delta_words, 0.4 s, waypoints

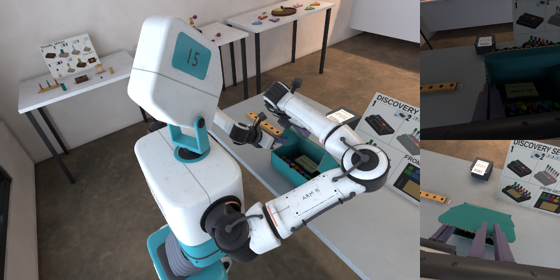R 252 612 769, 45 83 35, 61 0 -79, 16. L 211 745 900, 72 55 42, 52 -3 -85, 2. Base. Camera 875, -8 61 78, 99 14 0

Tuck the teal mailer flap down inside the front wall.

R left 15 down 40 near 10 tipaway 1 cw 1 tipright 1 open 1 L down 1 tipnear 1 tipleft 1 close 2 B500500500
